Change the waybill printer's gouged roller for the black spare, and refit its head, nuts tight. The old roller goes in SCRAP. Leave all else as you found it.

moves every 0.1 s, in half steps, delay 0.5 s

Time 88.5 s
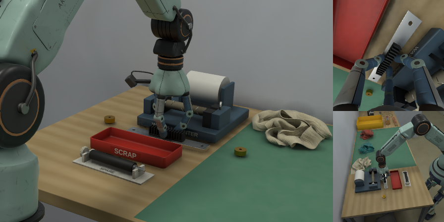C520 R506621557500600500548500588027t500480649i518513647m482513647e471505498

Rt500501500
Rm501499500
Rt500501500
R500488500
R500468500
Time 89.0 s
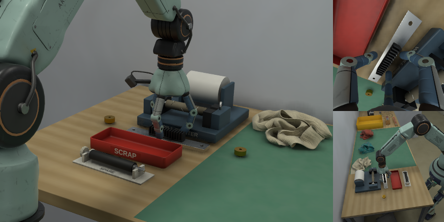C520 R506621557500600500548500588058t500463647i531519647m468519647e471505498

R502456501505500497500
R504458507513500493500
R508462517518500489500
R513466528524498488500
R519468535526498488500
R519468537523500486500
R519470537523500486500
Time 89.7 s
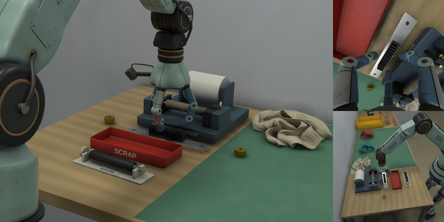C520 R506614557502600503548497588056t500464647i531518647m469518647e469500494

R517472537524500488500
R516476531520500491500
R511482522515500492500
R507488513509500494500
hold
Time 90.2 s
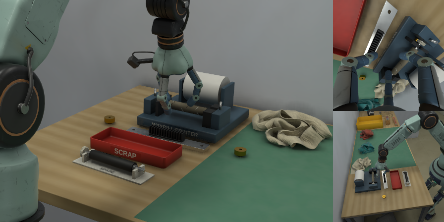C520 R510605565512597522546475585056t500464647i531518647m469518647e466495490

hold
hold
hold
hold
R506522509
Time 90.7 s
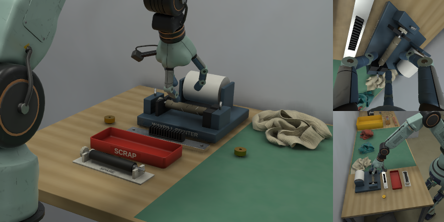C520 R514599572520591537543458580056t500464647i531518647m469518647e465493488

R510542516
R511546520
R508540517502500501500
R507534513
R507528511
R504516507
hold
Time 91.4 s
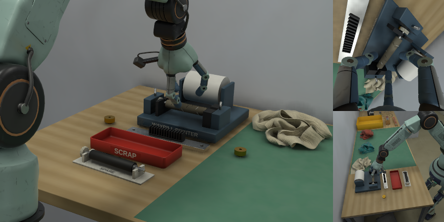C520 R516606575520591537543458580056t500464647i531518647m469518647e468498493

hold
hold
R500500500t500506501i496497500m504498501
Rt500504502m503498501
Rt500504502m504498501
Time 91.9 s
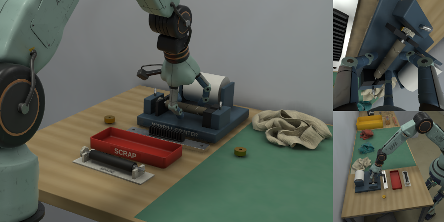C520 R517612578520591537543458580056t500464647i531518647m469518647e470502496

Rt500504501i496498500m505497500
Rt500504501i496497500m505497499
Rt500505501i496497500m505497499
Rt500506500i496497500m505497499
Rt500507500i496497500
Rt500508499i495497500m504497500
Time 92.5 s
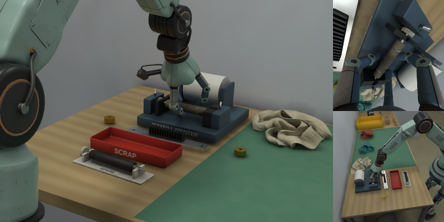C520 R517612578520591538543457579047t500469649i527516647m473516648e470502496

Rt500508498i495496498m504497499
Rt500509497i494495497m505497499
Rt500511496i494494497m506496498
R500498500t500511496m506495498
R500486500t500512495i495493497m505494497
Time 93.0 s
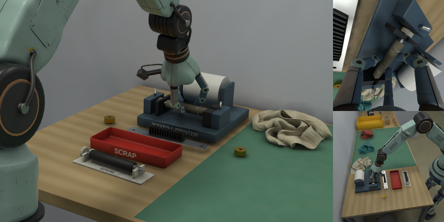C520 R517612578520590538543457579035t500477649i524514648m478513647e470502496

R500474500i496492497m504493497
R500468500
R500464500
R497454495498502500500
R490448484496502501500
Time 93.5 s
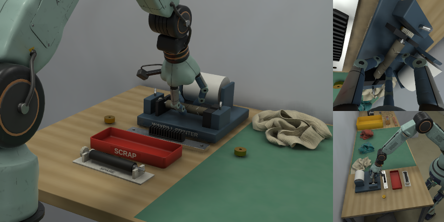C520 R517612578520591538543458579030t500481649i522514647m480513647e470502496

R472462460493500504500
R453486435489500505500
R444510423489500505500
R441528420489500507500
R442534422487500507500
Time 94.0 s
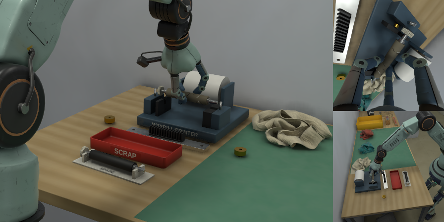C520 R517602577520591537544458579030t500481649i522514647m481513647e468498492

R442536422487500507500
R445534425487500507500
R450532428487500507500
R459526442491500504500
R472518460493500504500
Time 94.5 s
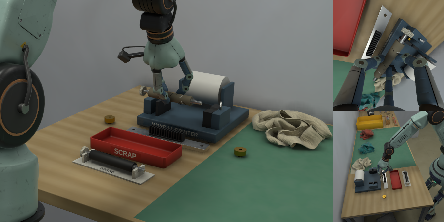C520 R505601560516594530545466582030t500481649i522514647m481513647e461489483

R485508481
hold
R500500500
hold
hold
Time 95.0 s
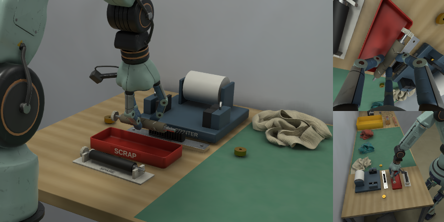C520 R491610541511597520547477585030t500481649i522514647m481513647e456485478

R498516507500498500500
R495534512
R497540513
R500536510
R499528506
R501522504
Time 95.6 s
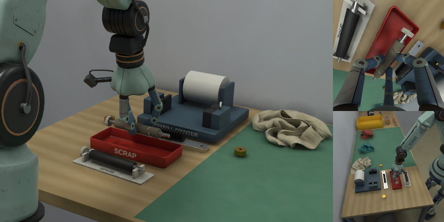C520 R489611538510598518547479586030t500481649i522514647m481513647e456485478

R500512502
hold
hold
Rt500495500i502501500m496502500
Rt500496499i504502500
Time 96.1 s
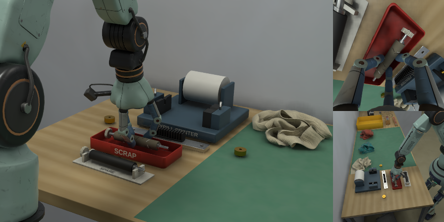C520 R488621541510598518547479586030t500481649i522514647m481513647e459490485

Rt500496499m497502499
Rt500498499m497502500
Rt500501499i500499500m498500500
Rt500504500
Rt500504500
hold
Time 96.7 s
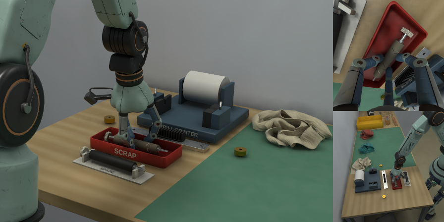C520 R488622541510598518547479586036t500477648i524515647m478514646e459490486

Rt500502499
Rt500503499
Rt500503498
Rt500504497i499499499
R500496500t500502498
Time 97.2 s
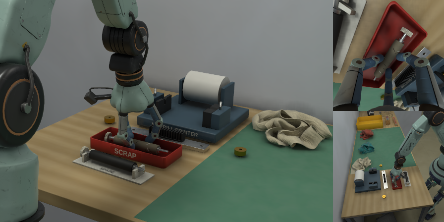C520 R488622541510598518547479586036t500479648i525514647m476514646e459490486

R499478496t500500501i500499500
R495456489t500498501i501500500m499500500
R490436478498502500500t500486501i507504500m493504500
R485430464496504501500t500483500i508505500m491505500
R476452442497504503500t500487500i505503500m495503500
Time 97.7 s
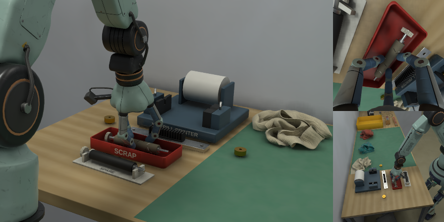C520 R488622541510598518547479586035t500481646i525515647m476515646e459490486

R467478422497504503500m499500500
R465494416495504503500
R467500422494504501500
R475502440496504501500
R482502459
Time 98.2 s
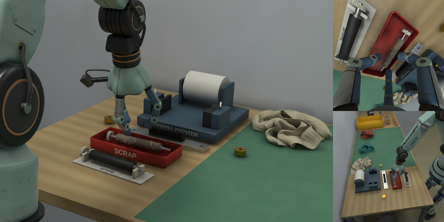C520 R486609536510598517548480586049t500470647i529517647m471517646e454483475

R491502480
hold
hold
hold
hold
